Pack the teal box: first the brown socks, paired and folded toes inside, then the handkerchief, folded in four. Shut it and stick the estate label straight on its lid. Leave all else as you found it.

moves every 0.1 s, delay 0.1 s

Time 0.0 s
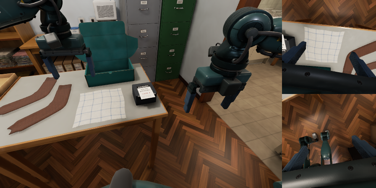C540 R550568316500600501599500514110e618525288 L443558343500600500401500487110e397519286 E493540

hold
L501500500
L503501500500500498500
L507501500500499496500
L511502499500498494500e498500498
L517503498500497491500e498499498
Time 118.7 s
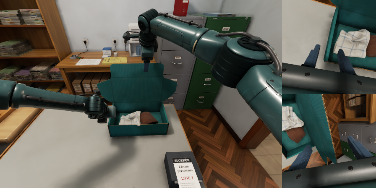C535 R506558401496585552495448585090e551524313 L457617364496583556600500507044e405533298 E497536

R503526500 L501518507e504515504
R504533500500501499500 L501523508500501500500e503524504
R504532500 L501522509e503522503
R502532499 L499522508501501500500
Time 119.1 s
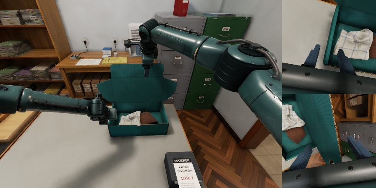C535 R507566401497585552495448585090e554528314 L457624366496583556600500506044e406538299 E497536

R503530500500501500500 L500521508
R502518500 L501513505
R501507500
L500500500
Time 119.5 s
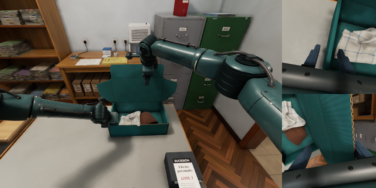C535 R508577401498585553496447585090e557533315 L457632369497582557600500505044e409545300 E497536

R500500500500500500460 L500499500500500500460
R500500500500500500460 L500500500500500500460
R500500500500500500460 L500500500500500500460
R500500500499500500460 L500500500500500500464
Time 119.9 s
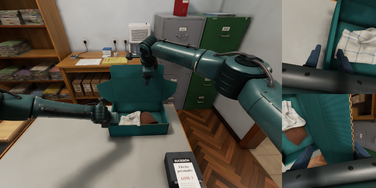C535 R508578401498585553496447585080e557533315 L457632369497582557600500505036e409545300 E497536

R500500500499500500460
R500500500500500500460
R500500500500500500460
R500500500500500500460 L500500500
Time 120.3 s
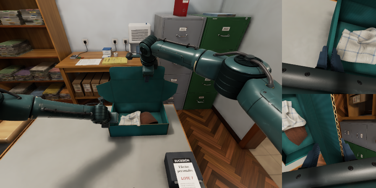C535 R508578401498585552496448585044e557533315 L457632369497582557600500505010e409545300 E497536

R500501500500500500465
hold
hold
hold
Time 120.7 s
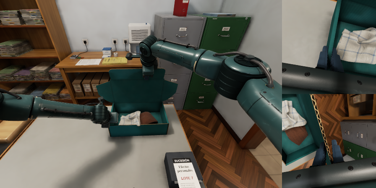C535 R508578401498586551495449586011e556534315 L457632369497582557600500505009e409545300 E497536

hold
R500498501
hold
hold
R501500501509501501500
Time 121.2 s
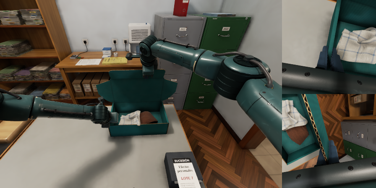C535 R508578401498586551495449586003e556534315 L457632369497582557600500505009e409545300 E497536

R501501501517501501500
R502502499521501502500
R501502499520501502500
R501503499520500501500 L499500500500500500500
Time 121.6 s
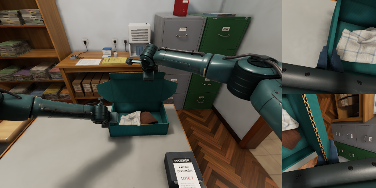C535 R508578400497574568496432573003e565534314 L457632369497582557600500505009e409545300 E497536

R501504499519500501500
R501505499519500501500e513507498
R501506499519501501500e508509499
R501507499519501501500
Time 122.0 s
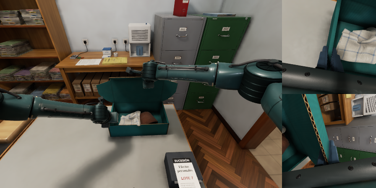C535 R508579399496552585497415552003e571535314 L457632369497582556600500505009e409544301 E497536

R502508500518500501500
R502509500518500501500
R502510500517500501500
R502511500517500502500
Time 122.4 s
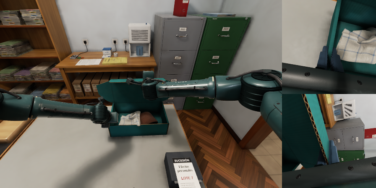C535 R508580399495523597499403523003e573544314 L457632369497583556600500505009e409545301 E497536

R502512501517500502500
R502514501517500501500
R502515502516501501500e490522499
R502516502515501501500e487521499
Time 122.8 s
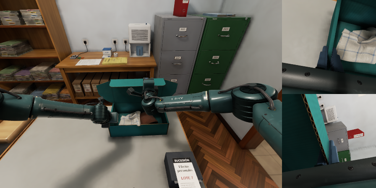C535 R508581399495498600500400498003e572551314 L458632369497583556600500505009e409545301 E497536

R502517502514501501500e485522499
R502518502514501501500
R502519502514501501500
R502519502514501501500
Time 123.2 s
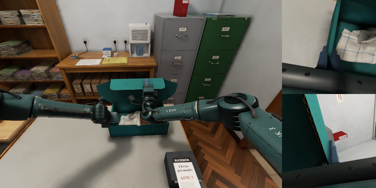C535 R508581399495471596501404471003e566558314 L458631369497583556600500505009e409545301 E497536

R501520502511501501510
R502517501498501501508
R502508501485501500510
R502505500478501499500
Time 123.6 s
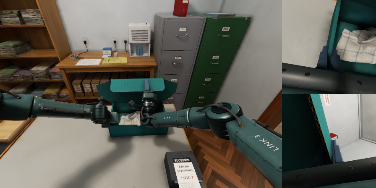C535 R508583399495464593502407464017e562564312 L458631369497582556600500505009e409544301 E497536

R502501500478501499523e522476503
R501497500479501499500
R501496500480500499526 L500500500500500500510
R500498499481500499500
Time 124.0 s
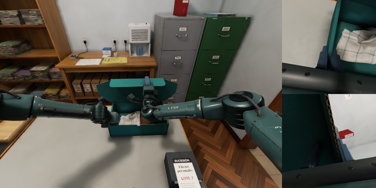C535 R508583399496493600500400493049e570555313 L457632369497582557600500505013e408545300 E497536

R501497496482500499515 L500500500500500500510
R500495482487500500500e514481499
R502494468493500500504e515485498 L500500500500500500511
R503495460497500499500
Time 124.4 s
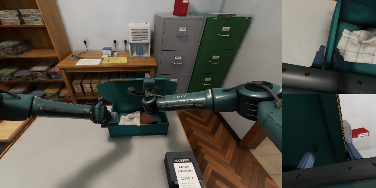C535 R508581394495511599500401511068e574549313 L457631369497582557600500505027e408544300 E497536

R505495460499499498504 L501500500500500500513
R508497468500498494500
R512499478502498491503 L500498499500500500509
R516501489503497487500 L500487496
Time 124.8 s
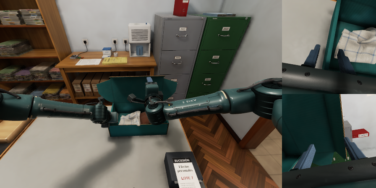C535 R511579379494513599494401512076e582546311 L457631369497582557600500505048e408544300 E497536

R519502495504495484504e517488494 L500475492500500500506
R521502499504494483500e518487493 L500468491
R521504499504494483503e517488492 L498469492500501500507e495487497
R520504499503495483500 L496472496503503499500e487484491
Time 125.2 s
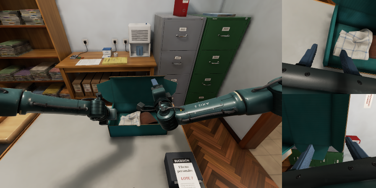C535 R518581377489509599472404506083e588543309 L457622366498582557600500505062e405539299 E497536

R520504499503495482504 L492475500507505499507
R520502499504494483500e520496489 L488476506511506498500
R521505499504494483503e524506486 L486480510514507498507
R521505499504494483500e524506485 L486481513515508497500
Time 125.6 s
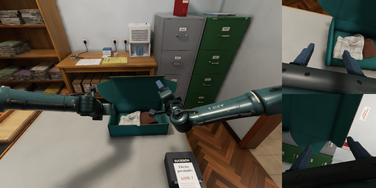C535 R527582376483507598449414498090e596538305 L454611367503575566600498497076e398534294 E497536

R520505499503495482503e524507484 L485481513516509498507
R519503498503495483500e522505484 L485480512516509498500
R519504498504494483504e522505483 L485481511516509498508
R520504499504494483500e522504482 L486480512516509497500
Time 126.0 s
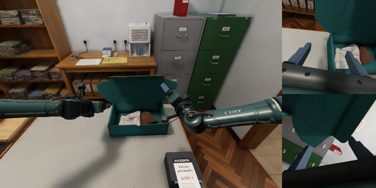C535 R536584375476507597427433487096e608541297 L447602372516556581598497483094e387538284 E497536

R521505500504494483503e520505482 L486481512516508497506
R518504502504494483500e517502485 L489482515516508497500
R515504505504494483500e513501488 L493483519516509496500
R511504512505493484500e506502493 L498487525516510496500e496517493
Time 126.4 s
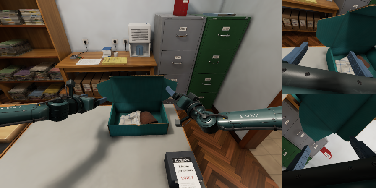C535 R543585376470508595414454477099e614542291 L442594379529535589595498470100e381546277 E497536

R507505517506492486503e502504497 L502492528515509495505e506541500
R503504519505492488500e498503502 L506493526512508496500e506533499
R500504517504493490500 L504498522510506496500e512551497
R499502516504494492500 L507493521510507496500
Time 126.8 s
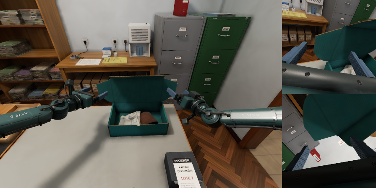C535 R546587382462508592411470466102e615544290 L443592388540520590592499460105e383557277 E497536

R500504519504494491500 L502501514507504497500
R499504525506492488500 L498501507
R499505527507490486503
R499506527507490486500
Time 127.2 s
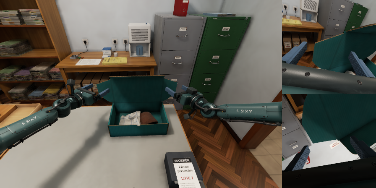C535 R545589391454507588412487455103e612545293 L444591393544511589590499455105e389574277 E497536

R500505521505493489500
hold
hold
hold
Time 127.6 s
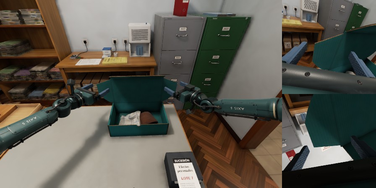C535 R545591398448509585415501448105e607547297 L444591393544511589590499456105e389574276 E497536

hold
hold
R494502509499499500500 L507502509
R489505517498499499500 L514503517
R485506522e477502517 L517504523
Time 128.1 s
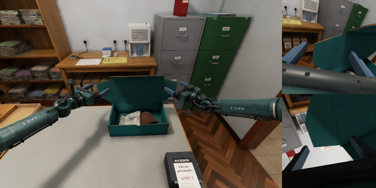C535 R544591401447509584415500447105e604548300 L446592395544511589589499455105e392575280 E497536

R485505521499500500500 L514503524501499501500
R485502517 L513502519
R488502511 L511502512
R491501501 L509501501
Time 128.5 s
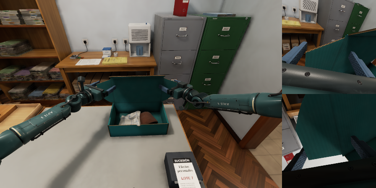C535 R538593408447511584415500447105e596549305 L452593404544511589590500456105e401577286 E497536

R493500491 L508500492
R495500484 L506499485
R495500482500500500489 L508499482500500499489
R494500482500500500500 L508500482
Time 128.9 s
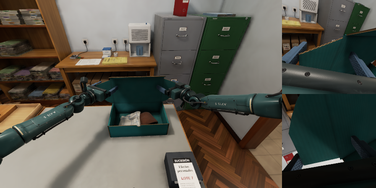C535 R536593405448511585415500447107e598549304 L453593401543510590590501457107e398575285 E497536

R493499484500501500475 L510500484499500500473
R491499486500502500500 L512500487500499500500
R496500490500504500475 L507500490500496500475
R497500492500506500500 L505501492500494499500
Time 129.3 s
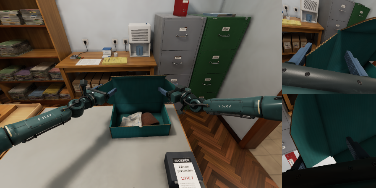C535 R535593399450511586414500450079e602548301 L455593395541510591591500459079e394571283 E497536

R497500494500508500476 L505500493500493500476e499488505
R496500495500509500500 L505500495499491500500
R496501496500510500477 L504499497499490500477
R493501496500511500500 L507500498500489500500
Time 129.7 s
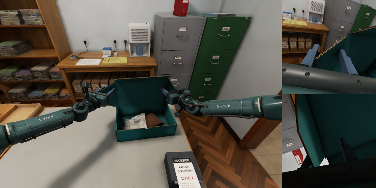C535 R535593397460510591409500459048e601546302 L456593393531511595595500469048e393567285 E497536

R493501497499512500479 L507501499500488500479
R496501499499513500500 L506500499500486500500
R495500499500514500485 L504500500500486500485
R496500499500515500500e481500510 L504500500500485500500
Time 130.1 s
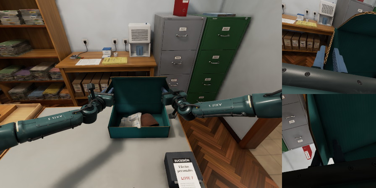C535 R533593396476511596403500476019e596546305 L458593392514511598599500486019e397567288 E497536

R497500499500514500489e480500510 L503501500500485500490
R499500500500514500500 L502501499500486500500
R497500499500512500500 L503501499499488499500
R498500499500508500500 L501501500499492499500
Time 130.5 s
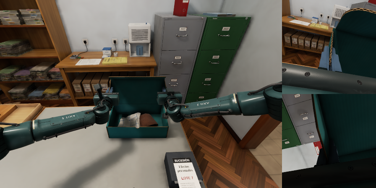C535 R533593396496510599400500496003e588546309 L458593392493510599600501507003e405570293 E497536

hold
hold
L500501500500500500500
hold
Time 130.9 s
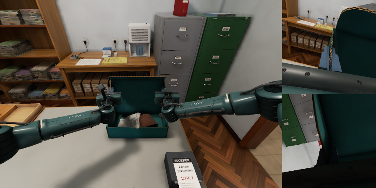C535 R532593396503511599400501503003e585547310 L459593392486510599599500514003e408571294 E497536

hold
hold
R500506488498505502500 L501507489497500498500
R500512476495509504500 L501515478495500497500
R500519470493507506500 L501523471493500495500
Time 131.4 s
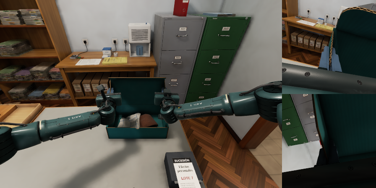C535 R532593393507511599400500507003e585547310 L459594389486511598599499514003e407571293 E497536

R500524472492503506500 L501527472492500494500
R500528474491500506500 L501532475491500494500
R500531477491498506500e508506496 L501535478491501494500
R500534480491497506500 L501538481491503495500
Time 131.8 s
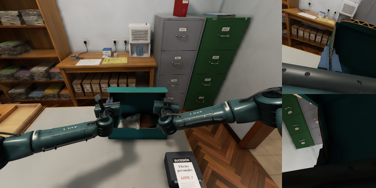C535 R532602381509519598401494511003e587552310 L459603378488519597599494513003e402576289 E497536

R500534483491497505500 L501539484491503495500
R501533487491496503500 L500537488491504498500
R502526491493494500500 L498530493492505501500
R503519495494493496500 L495523496494507505500
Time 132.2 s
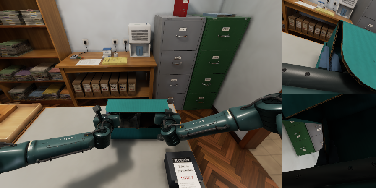C535 R532612375505525597401493507003e588555308 L460613372493525597599492509003e401579285 E497536

R504514497495493494513 L494518498495507507500e491492498
R503509499496495496500 L495513499496504505500
L497507501496501502500
R500501501499499500500
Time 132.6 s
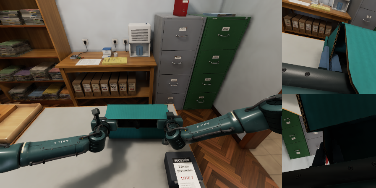C535 R533616374499529596400500499016e590554307 L458617371499527596600500501003e397577284 E497536

R500499499499500500505
R501495487500501501500
R501489474500501502505
R503486467501501502500
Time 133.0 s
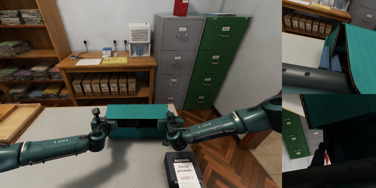C535 R533615370499529596400499500025e592554307 L458617371499528596600500501002e397576284 E497536

R504485465501501501505
R508487461500501501500e518503488
R513487459500501501505e524504484
R516488459499501501500
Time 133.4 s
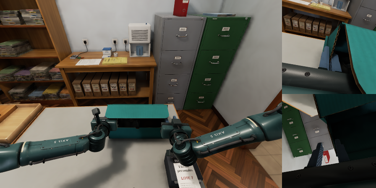C535 R536609354500529596400497501035e598554303 L458618371499528596600500501002e397577284 E497536

R514489462499501502504e521504483
R507491473496503505500e513504488
R501493485493506508505
R496494496491508511500
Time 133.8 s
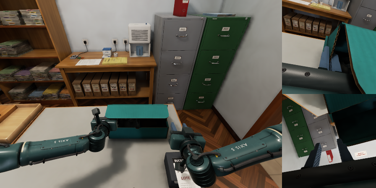C535 R540604341501533595400491504044e607555297 L458618371499528596600500501002e397576284 E497536

R494495500490508512504
R493496501490508513500
R492496501490508513505
R492496501490509513500
